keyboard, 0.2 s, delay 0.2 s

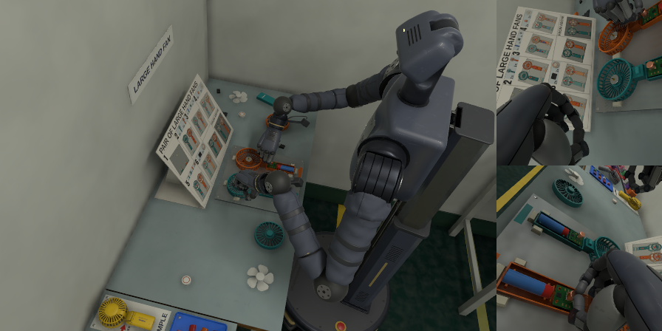R 151 1130 977, -2 100 -5, -40 -5 -91, 0, tips 18 37 107, 19 53 108, 7 43 74, -10 40 66, -21 39 60. L 42 1031 742, -34 94 -8, 36 5 -93, 0, tips 17 -40 106, 19 -52 107, 7 -44 68, -10 -42 60, -21 -41 55. Base. Camera 1169, 4 76 64, 100 -6 0

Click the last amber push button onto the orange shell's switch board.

R> f3 thumb 0 4 -1
